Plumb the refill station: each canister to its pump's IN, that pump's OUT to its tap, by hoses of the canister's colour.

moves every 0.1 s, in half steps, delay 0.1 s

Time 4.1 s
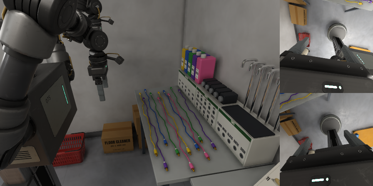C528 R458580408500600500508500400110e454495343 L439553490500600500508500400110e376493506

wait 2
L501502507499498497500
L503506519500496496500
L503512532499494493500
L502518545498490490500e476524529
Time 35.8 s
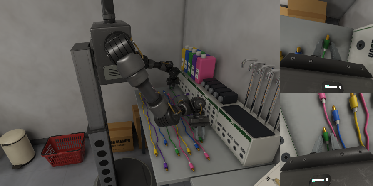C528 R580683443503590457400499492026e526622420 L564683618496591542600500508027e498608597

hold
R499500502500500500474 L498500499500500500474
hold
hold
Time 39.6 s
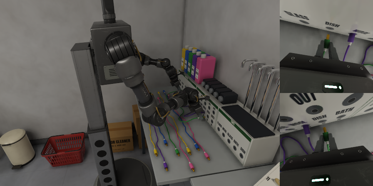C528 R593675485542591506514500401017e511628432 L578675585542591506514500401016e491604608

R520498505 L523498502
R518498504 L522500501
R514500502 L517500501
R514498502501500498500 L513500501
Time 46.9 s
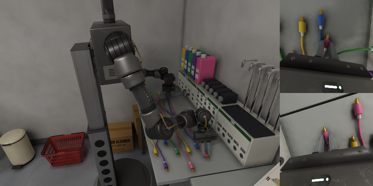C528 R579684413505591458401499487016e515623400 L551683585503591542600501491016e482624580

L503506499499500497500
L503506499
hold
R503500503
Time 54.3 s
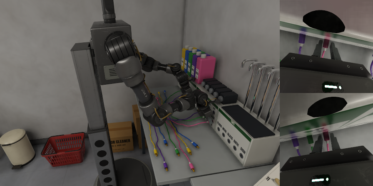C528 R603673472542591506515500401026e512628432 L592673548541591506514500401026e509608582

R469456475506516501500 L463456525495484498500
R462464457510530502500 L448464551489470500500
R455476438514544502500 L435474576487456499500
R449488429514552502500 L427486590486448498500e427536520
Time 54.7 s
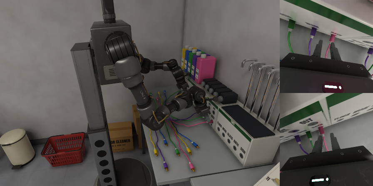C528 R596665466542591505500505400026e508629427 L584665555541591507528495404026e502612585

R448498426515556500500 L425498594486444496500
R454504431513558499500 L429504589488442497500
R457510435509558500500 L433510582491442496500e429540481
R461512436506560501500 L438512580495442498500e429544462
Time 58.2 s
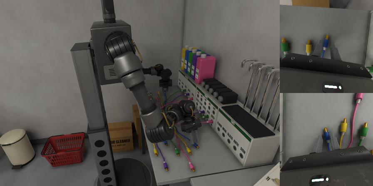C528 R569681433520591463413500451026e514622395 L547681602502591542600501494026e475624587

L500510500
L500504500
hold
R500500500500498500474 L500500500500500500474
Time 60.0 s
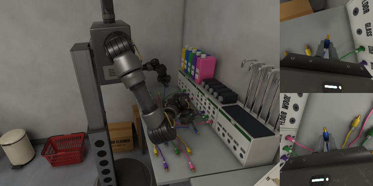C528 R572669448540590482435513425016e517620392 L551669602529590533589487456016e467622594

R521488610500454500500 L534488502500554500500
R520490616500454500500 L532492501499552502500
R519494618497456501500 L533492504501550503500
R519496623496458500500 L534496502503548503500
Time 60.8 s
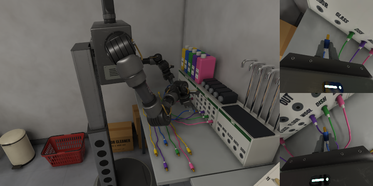C528 R580666495542591503489509401016e517626429 L565667603542590510541491409016e474611610

R517514617492474499500 L532514501510530502500
R520522601492478499500 L532522501508526501500
R520528582494482499500 L530530502506520501500
R518530552496488500500 L523532502504512500500
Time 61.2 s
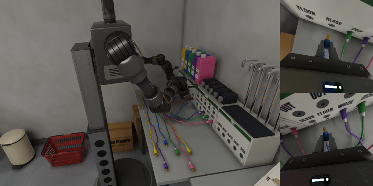C528 R584669519542591505508502400016e520620450 L572670603541591507521498402016e480608610

R515528526e510482531 L517528501503506499500
R507518508e507490508 L509516500
hold
hold
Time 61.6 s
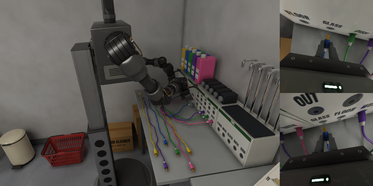C528 R587675527542591505514500401016e522616459 L576675604542591506515500401016e483608609

R499500497500500500500
hold
hold
hold
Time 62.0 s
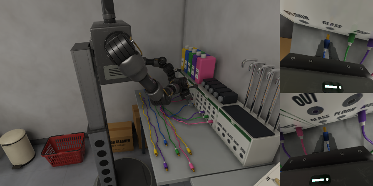C528 R587675526542591506514500401016e522616458 L576675604542591506515500401016e483608609

hold
R510500502 L511498500500502500500
R518502504 L521498503
R520500505500498500500e515488505 L523500502
R516500503e515490500 L519500502
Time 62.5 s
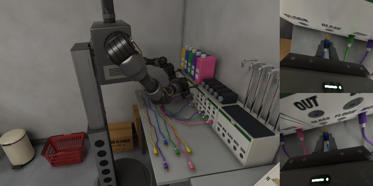C528 R589675527542591506514500401016e523615460 L578675604542591506514500401016e485607608

R515500500 L515500500
R513500501 L514498502
R516498503 L514498502
R521498503 L521500503
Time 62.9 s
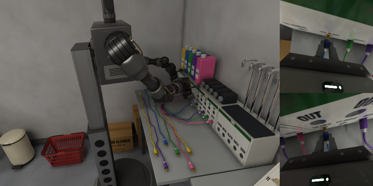C528 R592675527541591506515500401016e526613461 L581675605542591506514500401016e488606607

R527500503 L527500503
R532500506 L533500504500500500500
R533500504e522480510 L533500504
R539500506e524480506 L537500506
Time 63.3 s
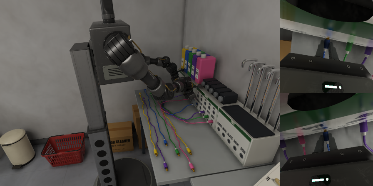C528 R594675528540591506515499401016e527610463 L583675605541591506514500401016e492605606

Re516486503 L535500505
L529500504
R516500503 L516500503
R504500500 L504500500
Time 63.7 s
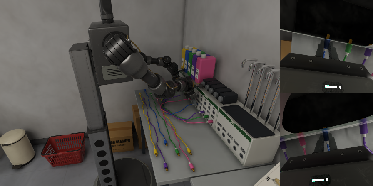C528 R595675528540592505515499401016e530608464 L584675605540592506514500401016e495604604

R502500501 L503500499
R502500501 L502500501
hold
hold
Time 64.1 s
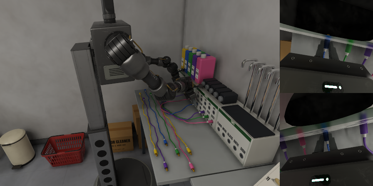C528 R595675528541591506515500401016e529610462 L584675605541591506514500401016e492605606

R503500499501502498510 L504500500501500498510
hold
hold
hold
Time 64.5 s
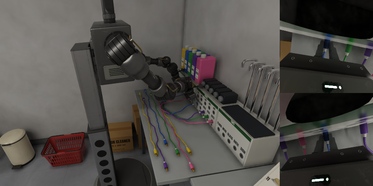C528 R595675528542591506514500401025e529610462 L584675605541591506514500401025e492606606

R500500500
Le494518480
Le490532465
Le490536458
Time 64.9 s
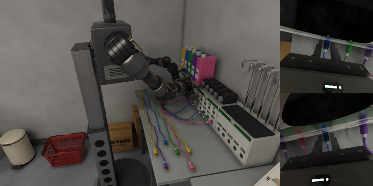C528 R595675528542591506514500401026e529610462 L585675605542591506514500401026e491607604

Le493534457
L501500498e494532456
Le495530454
Le497528453
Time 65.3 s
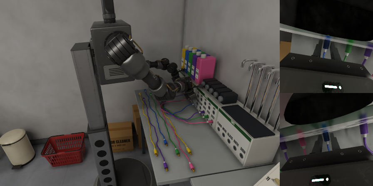C528 R595675528542591506514500401026e528610462 L584675605541591506514500401026e490614596

Le498526451
Le500524452
R494488499 L495486498e496520461
R486466498 L486466498500500500500e493516473
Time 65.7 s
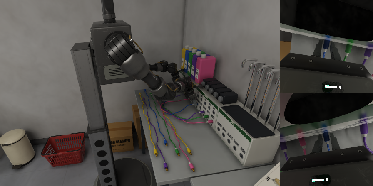C528 R595675528542591506514500401026e528610462 L584675605541591506514500401026e489619586

R478458477502504501500 L473456497498494499500
R474462446504514502500 L465462495496486500500
R467472413508524501500 L457470489494476499500
R460478390510532502500 L447476487491470500500
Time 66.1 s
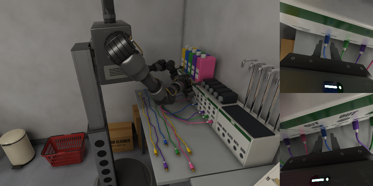C528 R591668523542591506510501401026e526615454 L580668605542591506518498402026e487623579

R455488375512536503500 L440484486489466500500
R456496368513538501500 L439492486487464499500
R457502367511542500500 L438500487488460497500
R457504367509544500500 L440504488491458496500
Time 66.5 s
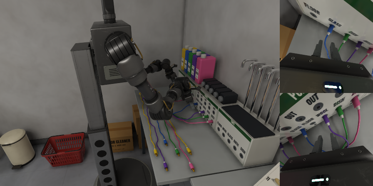C528 R583664500542591504487510401026e519625432 L568664602541591509540491409026e481628567

R458506369507546499500 L441506489493458497500
R458510365506550501500 L441508489495456498500
R460512366504552500500 L441508491495452498500
R457514367502554501500 L441510491496450498500
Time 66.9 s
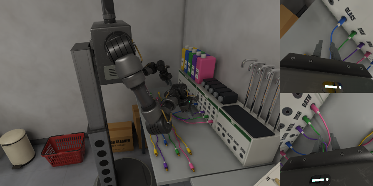C528 R574665473542591496457516411026e515626408 L556665600539591516565485426026e468632562

R457514367502556501500 L439512490497446501500
R458516369502558501500 L441514489497446501500
R462520375501560503500 L446518489498446499500
R464520381499562502500 L448520490498444499500
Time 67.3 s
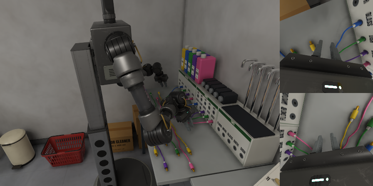C528 R565668446538591483426518435026e512620388 L544668597531591527588483455026e451632573

R469520403499556502500 L455520493497446501500
R476520426500550500500 L466520493497452501500
R485518451500538500500 L478516495500464500500
R493514473500528500500 L487512499500474500500
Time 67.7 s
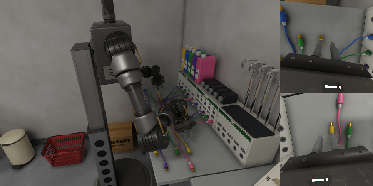C528 R559672425527591470407518469026e506617378 L534672596519591536598483491026e447627587

R496508489499516502500 L496508500500486500500
hold
R500500500 L500500500
L500500500500500500500
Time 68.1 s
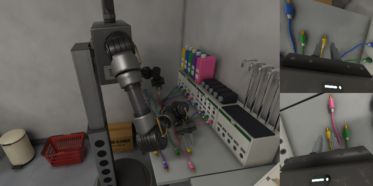C528 R558674422522592467403517482026e506618378 L533674595515591538598483503026e448626590

hold
hold
R500506500493500510500 L500506500501498512500
R500512500489498519500 L499512497505496524500
R500520500488498523500 L502522496506496527500
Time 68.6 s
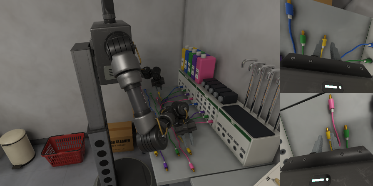C528 R558674422520591465403515481026e506618379 L532674595512591539599485504026e449626590

R500528500489498519500 L501530498505498522500
R500532500 L498534499
R497532501 L498534499
R496526498500500500500 L498526499500500500500
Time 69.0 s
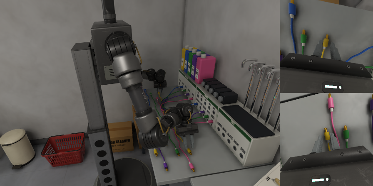C528 R558680422509591459402501479026e507622386 L533680595498591542600500505026e458627588

R498516499 L500516500
R503508499 L500508500
hold
hold
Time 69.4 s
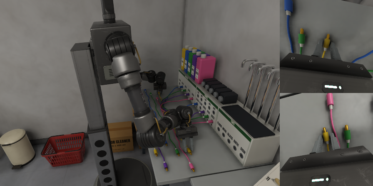C528 R558684422509591459402500480026e505623388 L532684595497591542600500505026e458627588

R497498501500500500474 L500498500500500500474
hold
R500500500 L500500500
hold
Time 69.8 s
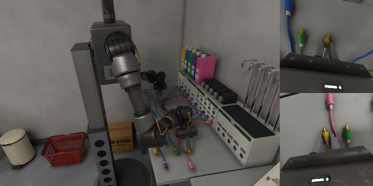C528 R558684422509591459402500480020e505623388 L532684595497591542600500505017e458627588

hold
hold
R507464514502480490500 L507464503500518489500
R514432533505460480500 L516430509498538479500
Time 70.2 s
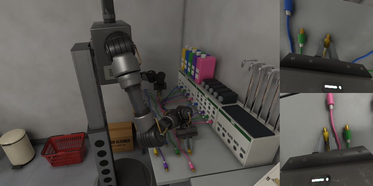C528 R558683422510591459402501479016e505623388 L532683595498591542600500504016e458627588

R518426552506450481500 L523426517497550481500
R521446566505448489500 L530446520498552486500
R527462580505444494500 L539464524498554490500
R533474587503444497500 L542476530498554495500
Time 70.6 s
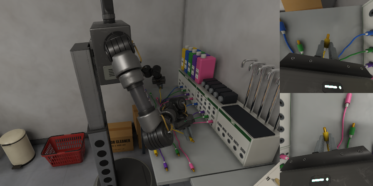C528 R562670433533589470417513446016e512617381 L538670598523590536595487470016e449627589

R534484594503444499500 L543484530501554498500
R535488599500446500500 L543486530503554499500e560518415
R534492605499444502500 L546490534502554501500
R537492613497444501500 L545494536501554503500
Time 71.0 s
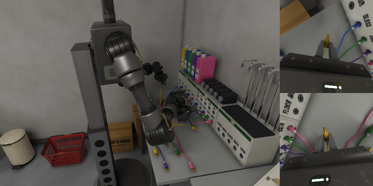C528 R569667453542590486444513418016e514620389 L547666604537590524576486436016e454632570

R538496620497446501500 L548498535503552503500
R539496623496450500500 L550498536506550505500
R536500626493454501500 L547500537507546503500
R534502625491458500500 L546502538507542503500
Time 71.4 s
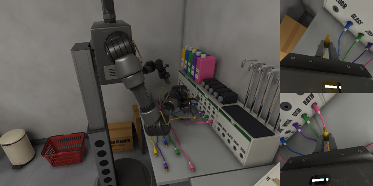C528 R577666477544590499478510403016e513626409 L557666612541590512548490413016e473631565

R534508625490462502500 L546508538509538504500
R534514619491464500500 L547514537509534504500
R534522605491470500500 L545522531508528501500
R532528585494476499500 L541528525506522501500
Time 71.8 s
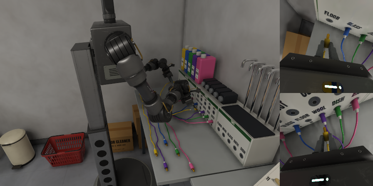C528 R584668502543590504505502400016e519625432 L567669619541591507524496403016e481625579

R526530554496484500500 L529532518506514501500
R518528528 L517528510504508500500
R509518509 L509516504
L503504499
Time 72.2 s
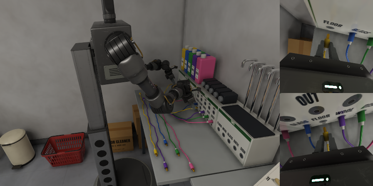C528 R589674513542591505514499401016e523621445 L572675623541591506514500401016e483621588

hold
hold
hold
hold
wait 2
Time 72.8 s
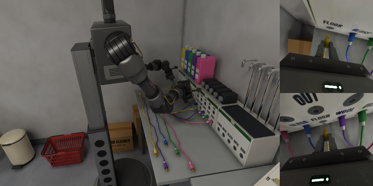C528 R589675513542591506514500401016e523620445 L572675623541591506514500401016e483620589

R509500500500498500500 L513498499
R519500502502498501500 L523498502
R523500504 L525498503
R518500504 L519500502
R514498502 L514500502
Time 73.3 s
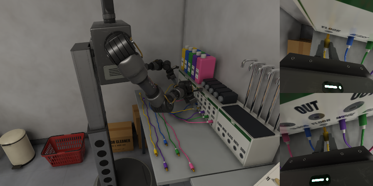C528 R592675513541591507515500401016e524620446 L576675623541591506514500401016e486619589

R514498502 L513500501
R516500503 L516498503
R519500502 L521498503
R527500503 L527498503
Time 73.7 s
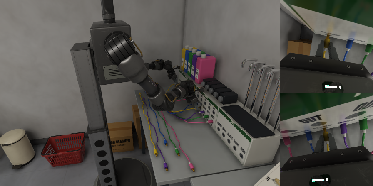C528 R594675514541591506515500401016e525618448 L578675623541591506515500401016e488617590

R532500506 L533500504
R532500506 L535498505
R537500506 L540498505
R536500507 L539500506
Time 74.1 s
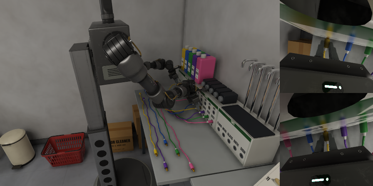C528 R596675514540591506515500401016e527616451 L580675624539592506514500401016e492614592

R527500503 L530500502
R514500502 L517500501
R502500501 L504500500
R500500500 L503500499
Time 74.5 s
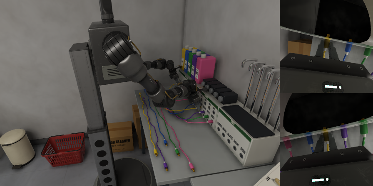C528 R597675514540592506515500401016e527616451 L581675624539592506514500401016e493614592

L503500499
hold
R503500499
hold
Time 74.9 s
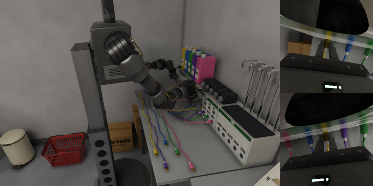C528 R597675514541591507515501401016e526617450 L581675624541591506514500401016e491616591

L503500499500500500500
hold
L500500500
hold
R501500498499500497510 L500500500500500500510
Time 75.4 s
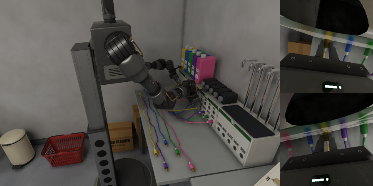C528 R597675514541591507515500401016e526617450 L581675624541591506514500401016e491616591

hold
R500500500500500500500
R499500502
hold
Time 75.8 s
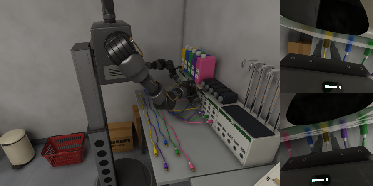C528 R597675514542591507515500401026e526617450 L581675624541591506514500401026e491616591

hold
R496492498 L496492498
R487472499 L491472496499500497500
R479458488500502500500 L477458492499496497500
